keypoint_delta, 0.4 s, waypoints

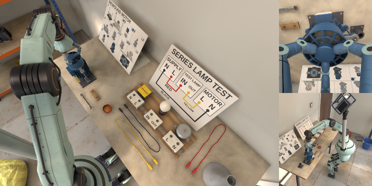R -383 668 538, 2 100 -2, -6 2 100, 34, tips 0 -26 132, 21 12 131, -21 12 132. Base. Camera 865, 0 90 43, 100 0 0

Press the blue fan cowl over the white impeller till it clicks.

R498495500501500495501500504t500497500i502502500m498502500
